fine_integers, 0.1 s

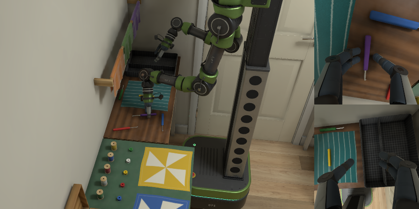R 437 -222 162, 50 0 -87, 0 -100 0, 59, tips 0 -39 145, 12 37 147, -12 37 147. L 436 140 18, 0 0 -100, -22 98 0, 28, tips 0 23 146, 12 -22 147, -12 -22 146. Base. Camera 181 1669 1506, 10 -73 -68, -99 -13 0
43654,-22166,16174,30320,27,8115,5864,0,-3854,14517,1151,3720,14671,-1152,3720,14671,43552,13983,1751,3440,-31188,-15,2833,0,2338,14566,1151,-2199,14695,-1152,-2211,14609,0,0,0

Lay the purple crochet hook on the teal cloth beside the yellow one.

43649,-22164,16175,30318,28,8113,5899,0,-3881,14519,1151,3844,14641,-1151,3844,14641,43556,13989,1743,3458,-31185,-19,2218,0,1838,14567,1152,-1699,14695,-1151,-1911,14709,-13,12,0
